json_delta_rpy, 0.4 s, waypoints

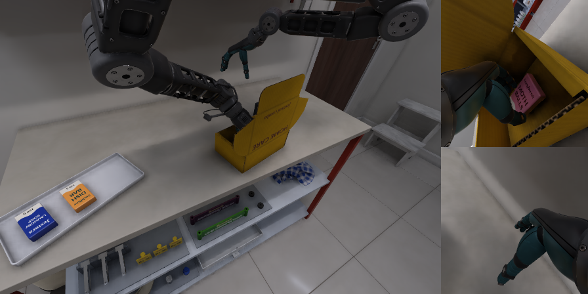R 256 -296 1055, 3 4 -100, 100 -9 2, 96, tips 15 -12 123, 21 106 124, 4 106 125, -13 107 122. L 73 -107 888, -22 -42 -88, 93 -37 -5, 58, tips 15 -10 125, 22 -85 126, 3 -81 125, -12 -77 122. Base. Camera -74 460 1359, 33 -67 -66, -88 -48 5

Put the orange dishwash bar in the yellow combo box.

{"right": {"position": {"x": 0.2, "y": 0.1, "z": 0.0}}, "left": {"position": {"x": 18.1, "y": 26.0, "z": 78.9}, "rotation": {"roll": 0.2, "pitch": 0.2, "yaw": 5.3}, "grip": 0.74, "thumb": {"thumb_x": 0.0, "thumb_y": 7.0, "thumb_z": -0.1}, "index": {"index_x": -1.0, "index_y": -4.9, "index_z": -0.1}, "middle": {"middle_x": 1.0, "middle_y": -8.2, "middle_z": 1.1}, "ring": {"ring_x": 0.0, "ring_y": -13.2, "ring_z": 0.0}}, "base": {"forward": -0.1, "left": -0.2, "turn_left": 0.0}}
